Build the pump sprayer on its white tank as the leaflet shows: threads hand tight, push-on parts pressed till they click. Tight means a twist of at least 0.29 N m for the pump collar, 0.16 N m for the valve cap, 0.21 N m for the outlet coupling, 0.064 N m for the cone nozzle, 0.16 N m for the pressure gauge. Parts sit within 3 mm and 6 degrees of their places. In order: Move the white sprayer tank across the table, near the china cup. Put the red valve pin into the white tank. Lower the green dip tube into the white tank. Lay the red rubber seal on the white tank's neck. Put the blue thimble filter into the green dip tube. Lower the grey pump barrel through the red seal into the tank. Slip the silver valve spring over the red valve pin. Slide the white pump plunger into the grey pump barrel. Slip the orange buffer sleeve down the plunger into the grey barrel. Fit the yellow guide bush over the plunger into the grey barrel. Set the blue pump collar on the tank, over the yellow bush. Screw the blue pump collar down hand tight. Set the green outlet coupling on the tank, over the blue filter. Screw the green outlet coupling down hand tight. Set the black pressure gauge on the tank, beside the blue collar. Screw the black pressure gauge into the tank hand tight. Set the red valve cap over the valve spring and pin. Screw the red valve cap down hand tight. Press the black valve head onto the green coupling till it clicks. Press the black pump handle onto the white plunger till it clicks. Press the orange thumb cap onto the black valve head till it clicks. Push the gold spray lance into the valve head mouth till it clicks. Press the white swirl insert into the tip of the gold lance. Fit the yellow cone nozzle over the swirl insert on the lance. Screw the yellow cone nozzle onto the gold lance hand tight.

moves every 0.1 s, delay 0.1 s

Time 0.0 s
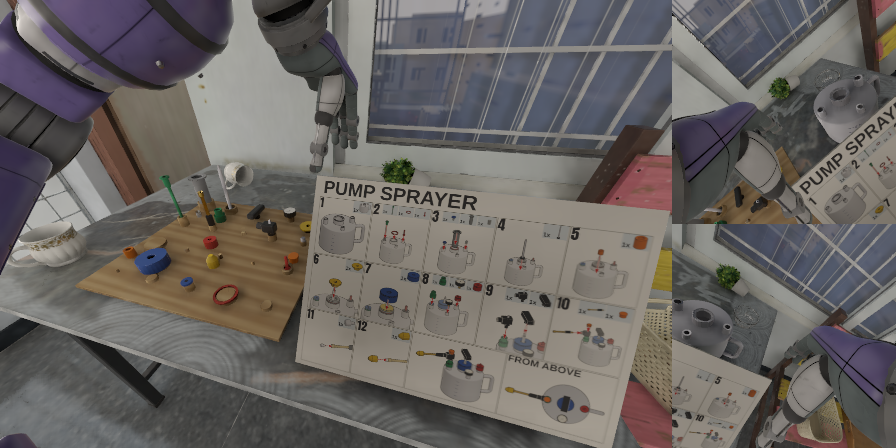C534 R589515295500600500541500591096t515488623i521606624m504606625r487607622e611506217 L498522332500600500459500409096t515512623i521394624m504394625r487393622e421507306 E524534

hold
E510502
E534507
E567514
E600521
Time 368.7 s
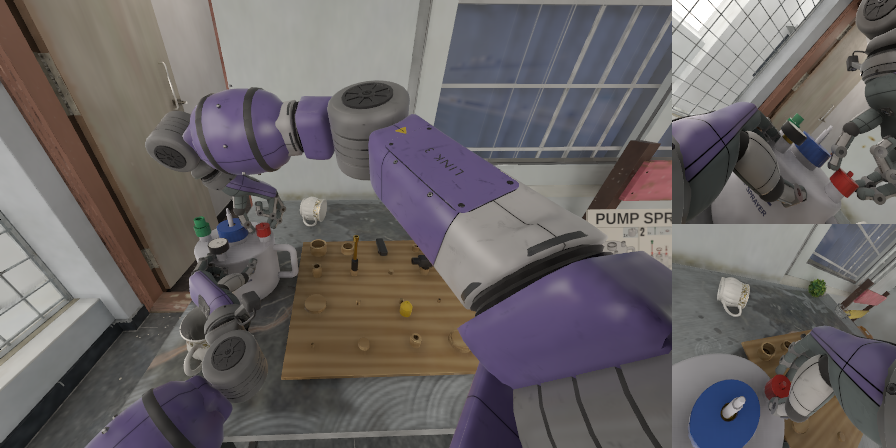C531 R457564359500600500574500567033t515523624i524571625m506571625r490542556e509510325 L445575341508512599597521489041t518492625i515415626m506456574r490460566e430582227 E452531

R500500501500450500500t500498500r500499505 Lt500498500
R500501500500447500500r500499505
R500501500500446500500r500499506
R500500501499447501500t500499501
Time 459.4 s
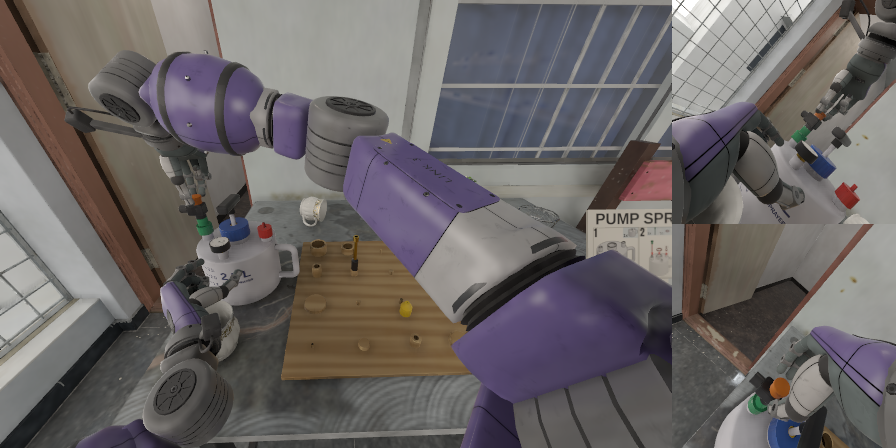C531 R422547361500600500479500598037t515521625i524573626m506573626r490541562e501513322 L441572330518513598596520480042t515492624i515415625m506456574r490460566e421583215 E452531

L497499494
hold
hold
hold
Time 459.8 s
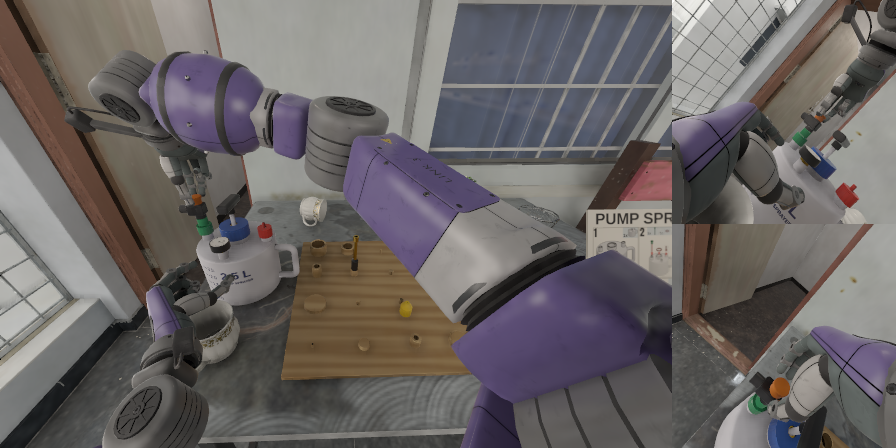C531 R422547361500600500479500598038t515520625i524573626m506573626r490540566e501513322 L440571327523513596595520475042t515492624i515414625m506456574r490460566e419583210 E452531

Li500499500m500500501
Lt500505501i502494501m500499512
Lt500512501i505487501m499487534
Lt500517499i506484499m499457546
Lt500514498i506487498m501443536
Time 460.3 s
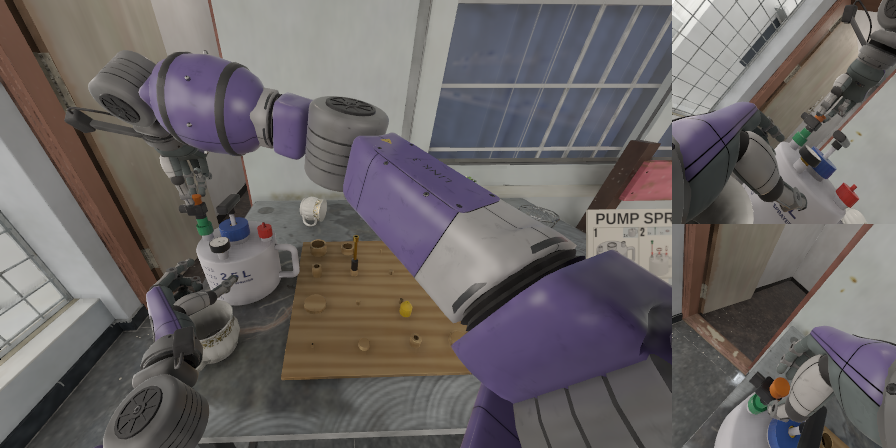C531 R422547361500600500479500598038t515520625i524573626m506573626r490540566e501513322 L440571327523513596595520475059t515501625i518404626m505451600r490460566e419583210 E452531

Li504493498m501453516
Lm501475502
hold
hold
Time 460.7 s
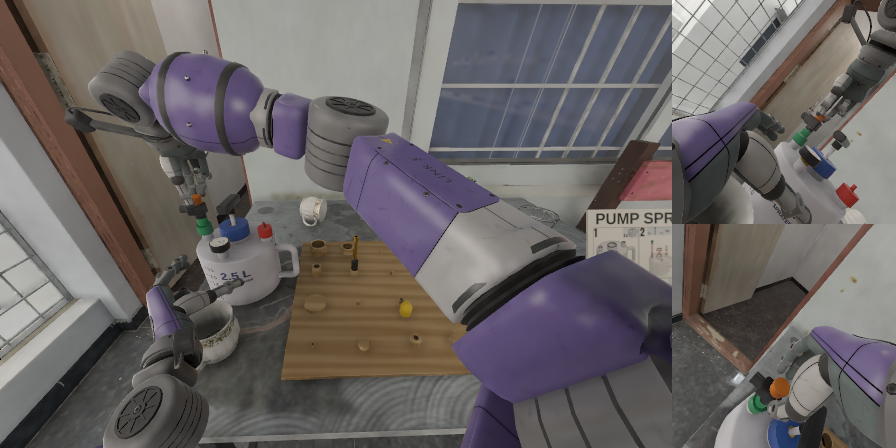C531 R422547361500600500479500598038t515520625i524573626m506573626r490540566e501513322 L440571327523513596595520475096t515512623i523395624m506395626r490460566e419583210 E452531

R501494500 L500493500e502503500
R503487499500499500500 L500486500e504504501
R510484497500496500500 L501478500
R519485495500493500500 L501472500
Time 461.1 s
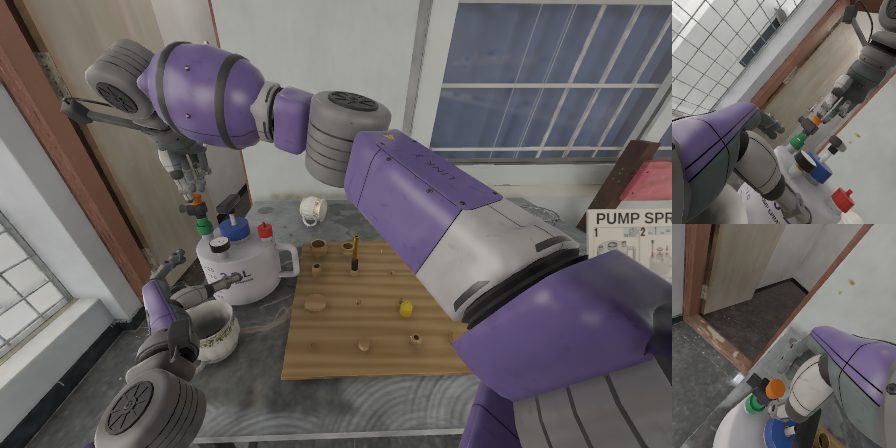C531 R423543360500600500477500597038t515520625i524573626m506573626r490540566e502512322 L440567327523514596595519475096t515512623i524394624m506394625r490460566e420584210 E452531

R533488492500489500500e542495516 L500473500
R544491489499485500500e557496517 L500480500
R551491488499483500500e562502515 L500489500
R552491487499482499500e559506510
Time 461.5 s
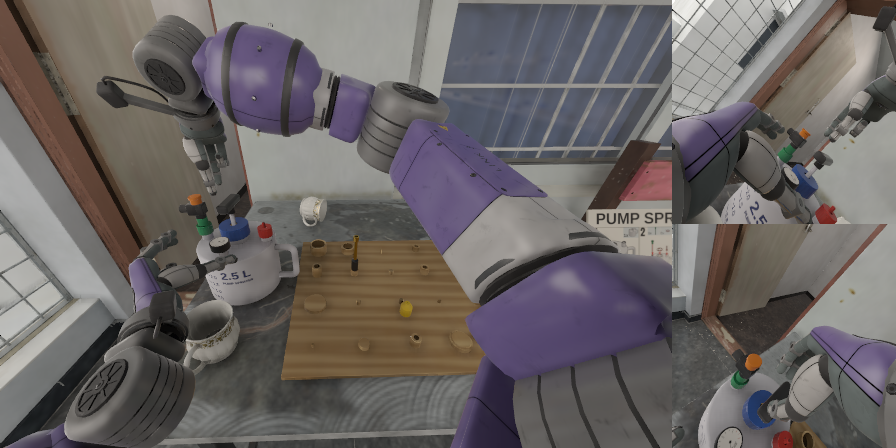C531 R439538357499600500460499591038t515520625i524573626m506573626r490540566e519509328 L440557327523513596595520475096t515512623i524394624m506394625r490460566e418580213 E452531

R552491487499482499500e559508505
R552491487499482500500e557511501 L500501500
R548492488499483499500e550511497
R544493489499485499500e544509494
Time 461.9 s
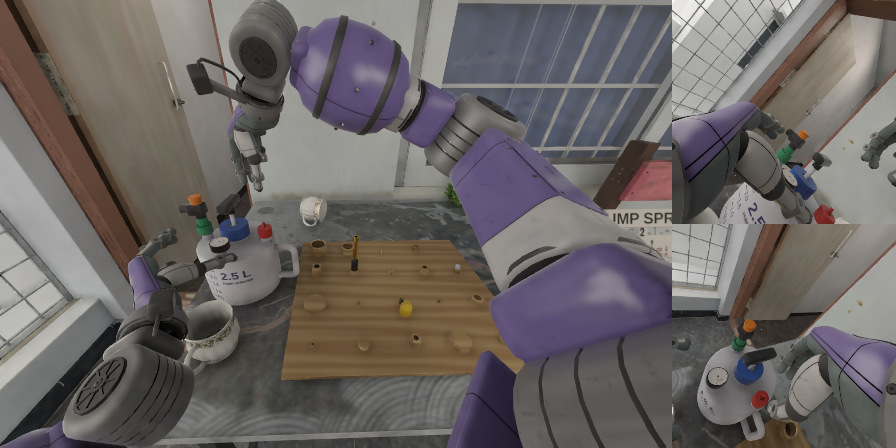C531 R464534350500600501434499575038t515520625i524573626m506573626r490540566e551514330 L440557327523513596595520475096t515512623i524394624m506394625r490460566e418580213 E452531

R532495492499489499500
R521496494499492500500
R510498497
R503500500500499499500
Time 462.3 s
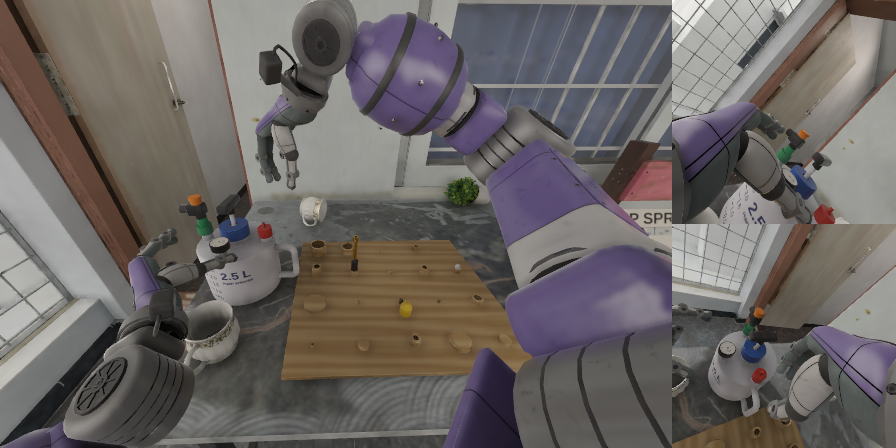C531 R474533348499600500426499567038t515520625i524573626m506573626r490540566e560517329 L440557327523513596595520475096t515512623i524394624m506394625r490460566e418580213 E452531

R500500500
hold
R500500500 B500500499
B497496492
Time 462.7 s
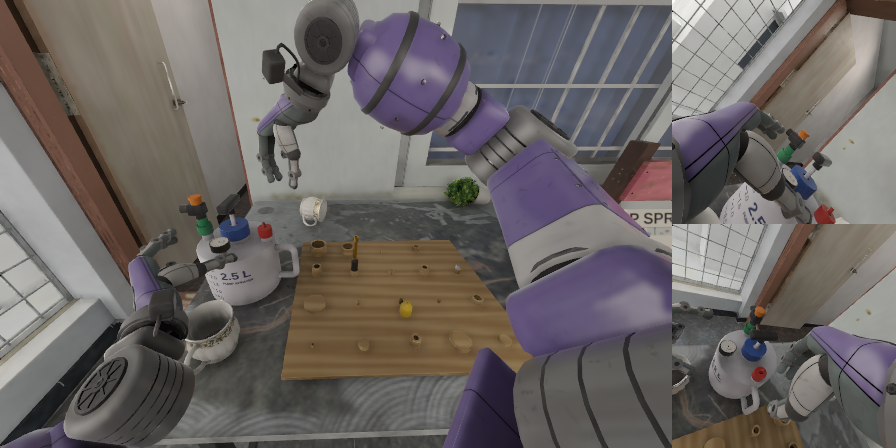C531 R475533347500600500425500567038t515520625i524573626m506573626r490540566e561517328 L440557327523513596595520475096t515512623i524394624m506394625r490460566e418580213 E452531

B493489479
B487482464
B482476451
B479472442
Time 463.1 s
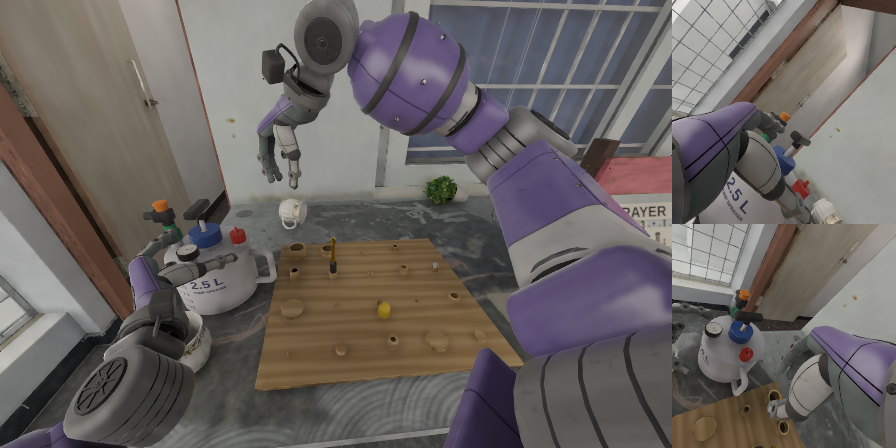C531 R475533348500600500426500567038t515520625i524573626m506573626r490540566e561517328 L440557327523513596595520475096t515512623i524394624m506394625r490460566e418580213 E452531

B477470436
B476469434
B477470437
B479473443
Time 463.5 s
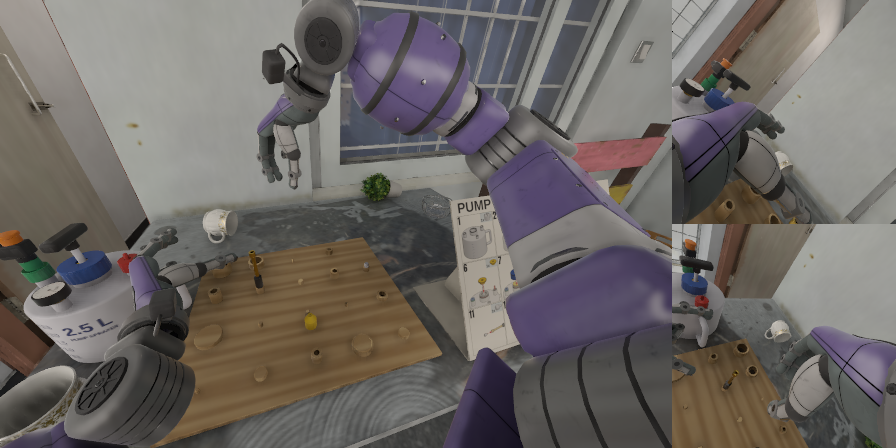C531 R475533348500600500426500567038t515520625i524573626m506573626r490540566e555517329 L440557327523513596595520475096t515512623i524394624m506394625r490460566e416580210 E452531

B483478453
B488484465
B493491480
hold
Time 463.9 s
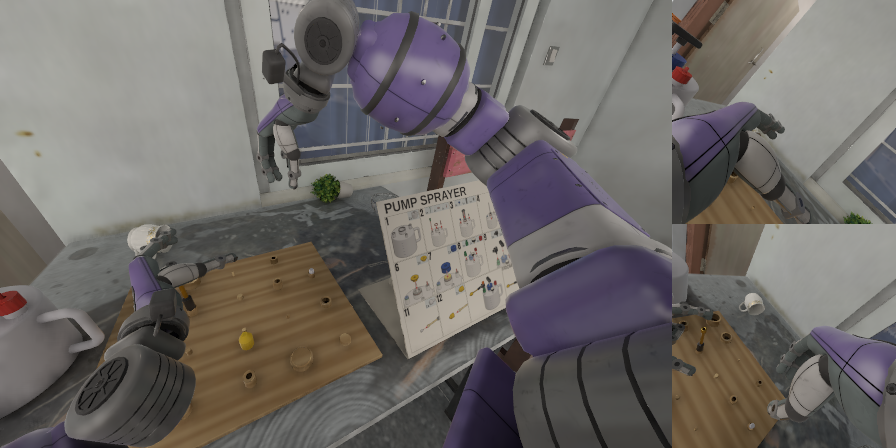C531 R474533347500600500425500567038t515520625i524573626m506573626r490540566e560517328 L440557327522513597595520475096t515512623i524394624m506394625r490460566e418580213 E452531

hold
hold
hold
hold
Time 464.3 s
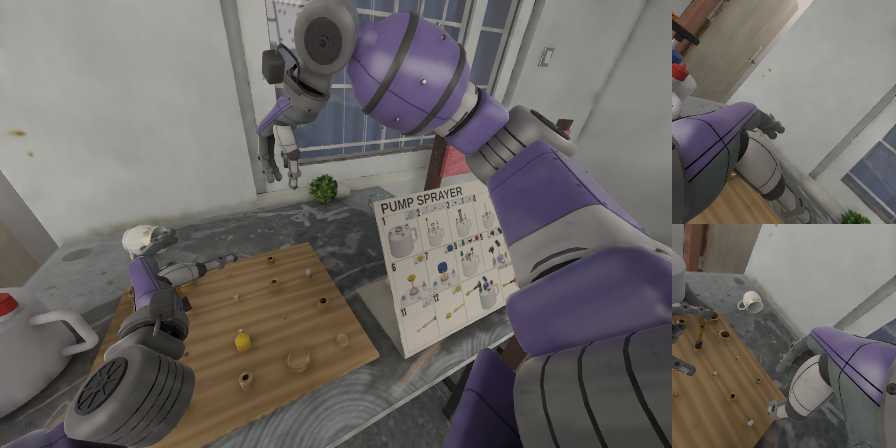C531 R475533347500600500425500567038t515520625i524573626m506573626r490540566e561517328 L440557327523513596595520475096t515512623i524394624m506394625r490460566e418580213 E452531

hold
hold
E505500
E525502
E557506
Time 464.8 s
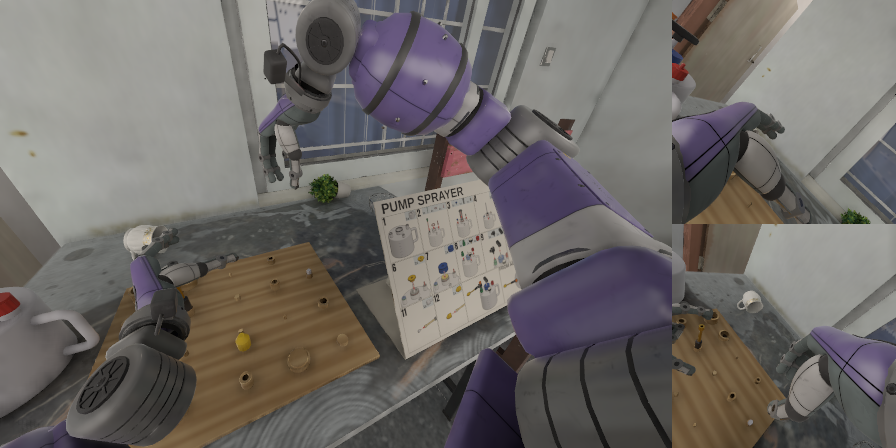C531 R476533348500600500426500568038t515520625i524573626m506573626r490540566e562517328 L441557328524513596594520474096t515512623i524394624m506394625r490460566e418580214 E453531

E591510
E614512
E624513
E614512
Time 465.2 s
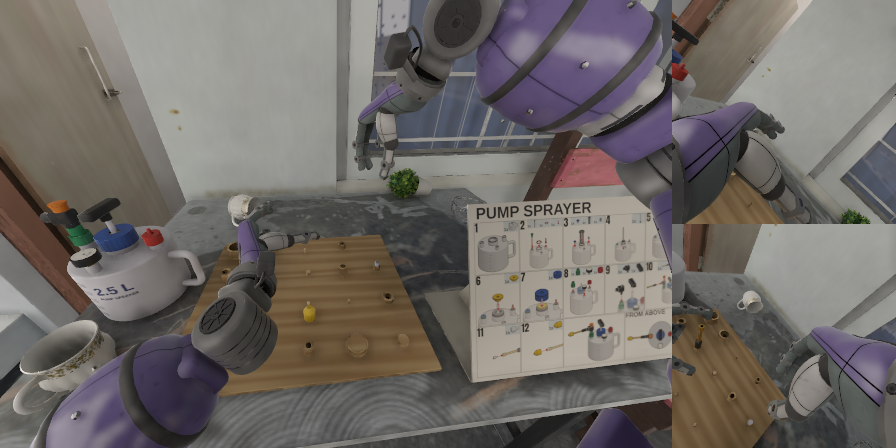C533 R524532348500600500458500591038t515520625i524573626m506573626r490540566e596516296 L484556342559513580577520440096t515512623i524394624m506394625r490460566e420579246 E475533

E588509
E552506
hold
hold
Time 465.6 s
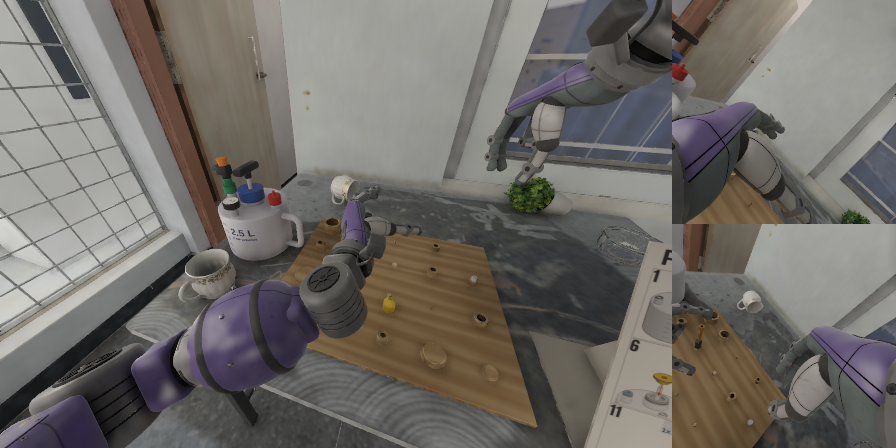C535 R566531331500600500493500600038t515520625i524573626m506573626r490540566e615515257 L527555340583513554551520416096t515512623i524394624m506394625r490460566e432578273 E496535

hold
hold
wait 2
L499500501499500502500t500497501i500508501m500503500
L499501502498501504500t500492501i500513501m500509500
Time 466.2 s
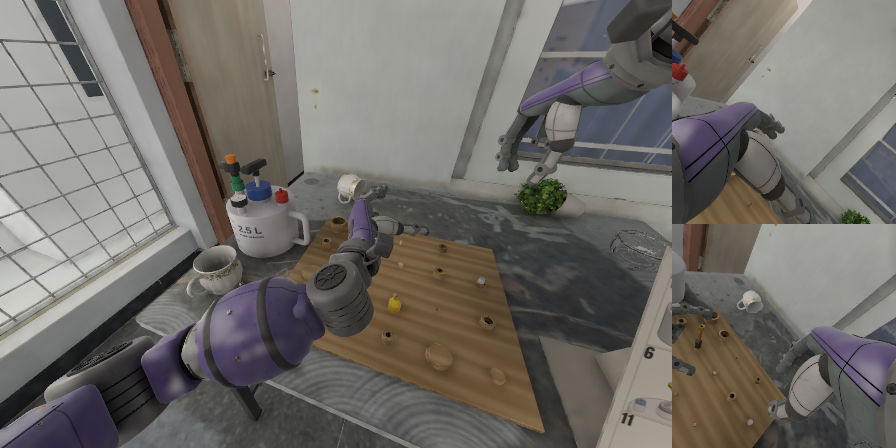C536 R568531330500600500494500600038t515520625i524573626m506573626r490540566e616515255 L529555340584515552549520415096t515511623i524397625m506395625r490460566e433578275 E497535

L498501504498502506500t500489501i500515501m500512500
L497501505497502509500t500488500i500513500m500512500
L496502507495502512500t500489500i500512500m500512500
L495502508494503515500t500488500i500512500m500512500e491473514
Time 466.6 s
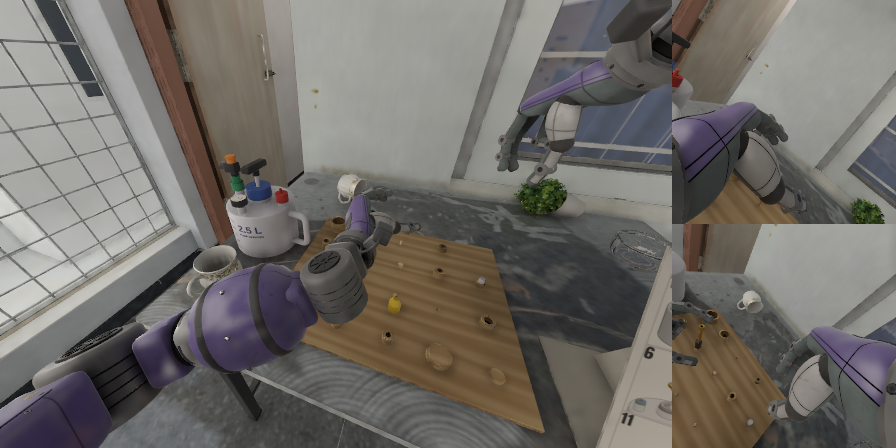C536 R568531330500600500494500600038t515520625i524573626m506573626r490540566e616515255 L528556341583525549545521413073t515499624i523413625m506408625r490460566e431574277 E497535

L495502509494504516500t500487500i500505500m500512500e491470515
L495502508493504516500t500489500i500505500m500506500e494471513
L495502509493503516500t501489499i500507499m500505499r500500499e496471512
L496502509494503516500t500501500i500502500m500502500r500500501e499471511
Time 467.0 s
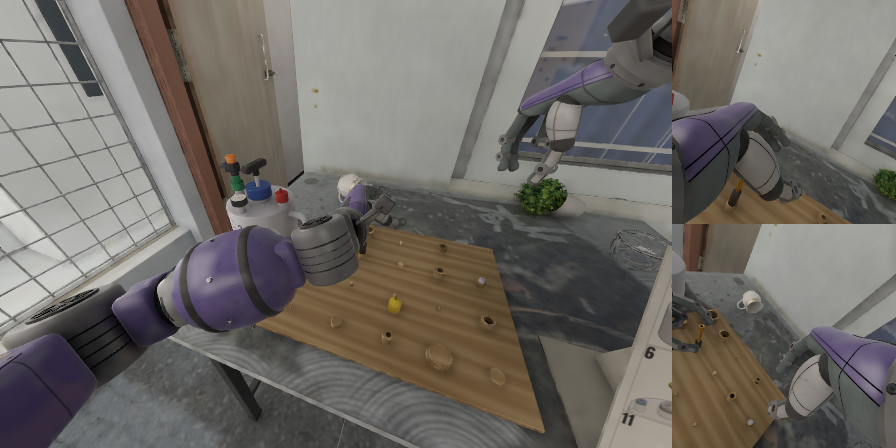C536 R568530330500600500494500600038t515520625i524573626m506573626r490540566e616515255 L526558345577549541535522409048t515484624i523423625m506420625r490460566e428562283 E497535

L496503508494504516500t500499500i500501500m500502500
L496503509493504516500t500501500i500498500m500502500r500500501
L496503509493503516500i500499500
L496503509494503516500
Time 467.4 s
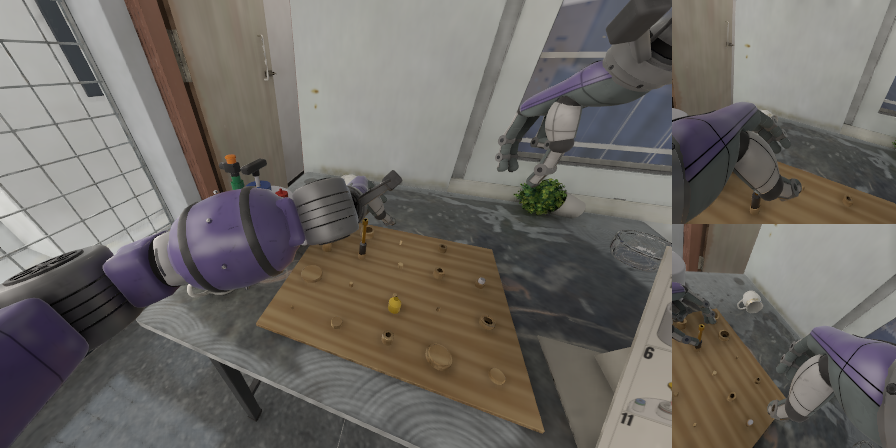C536 R568531330500600500494500600038t515520625i524573626m506573626r490540566e616515255 L523561349562572531524520405044t515482624i523424625m506423625r490460566e429548288 E497535

L496503509494503517500
L496503509493503517500e513475508
L497503509493504516500e514476507
L497503509494504516500e516478506
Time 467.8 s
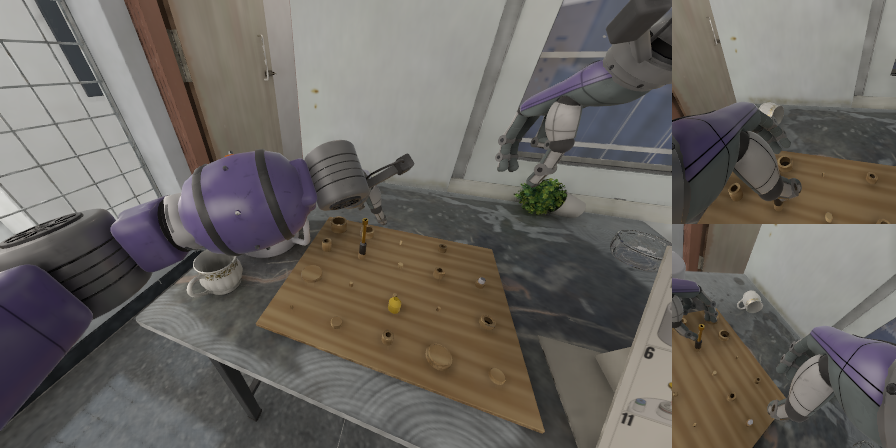C536 R568531330500600500494500600038t515520625i524573626m506573626r490540566e616515255 L521563352546586521516516402044t515482624i524424625m506424625r490460566e432541290 E497535

L496504509494503516500
L497504509494503516500
L497504509494503516500
L497504509494503515500
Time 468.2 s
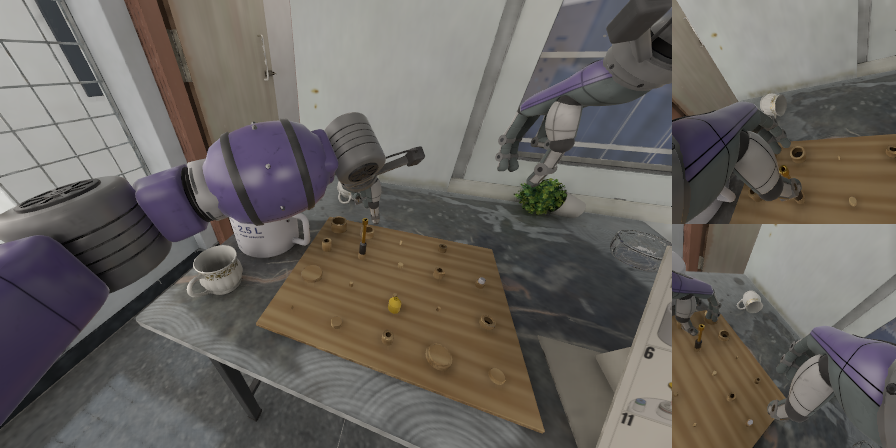C536 R568531330500600500494500600038t515520625i524573626m506573626r490540566e616515255 L518565356521597509506508401044t515482624i524424625m506424625r490460566e442531293 E497535

L498504508494503514500
L498503507495503512500
L498502505497502509500
L499502503498501506500
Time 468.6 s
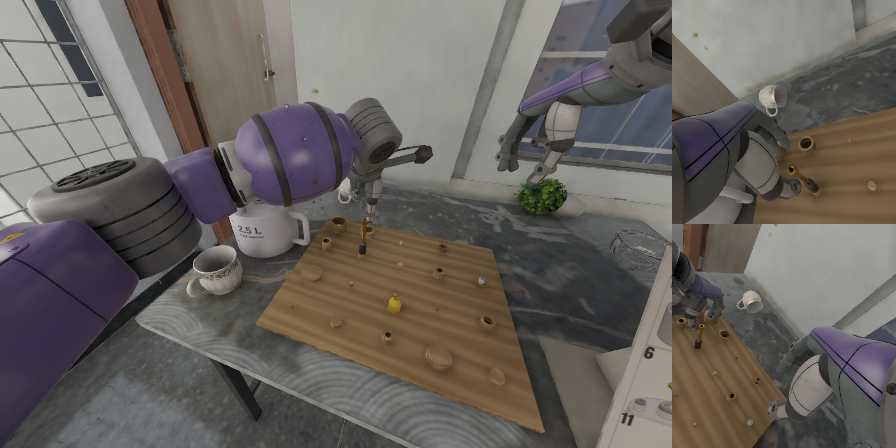C536 R568531330500600500494500600038t515520625i524573626m506573626r490540566e616515255 L516566359505600501502501400044t515482624i524424625m506424625r490460566e450528293 E497535

L500501502
L500500501500500501500
L499500500
hold
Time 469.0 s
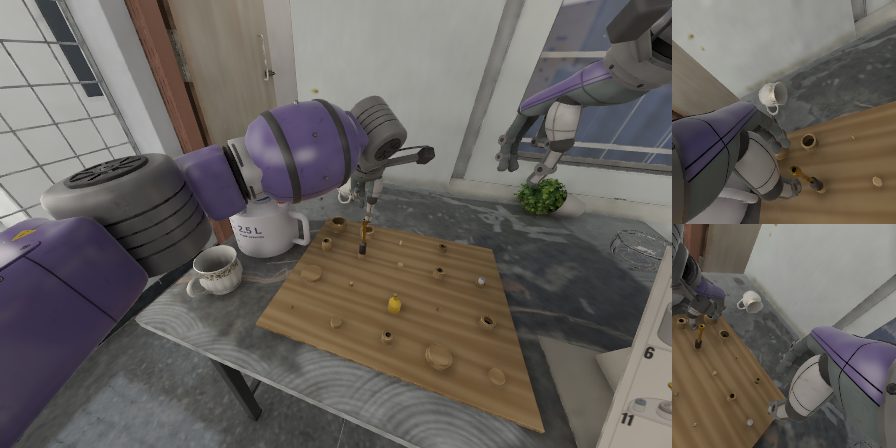C536 R568531330500600500494500600038t515520625i524573626m506573626r490540566e616515255 L516567360500600500501500400044t515482624i524424625m506424625r490460566e453527293 E497535

L500501500t500498500i500502500m500502500
L499506500t500496500i500504500m500504500
L498512500t500496500i500504500m500504500
L498517500t500496500i500504500m500504500
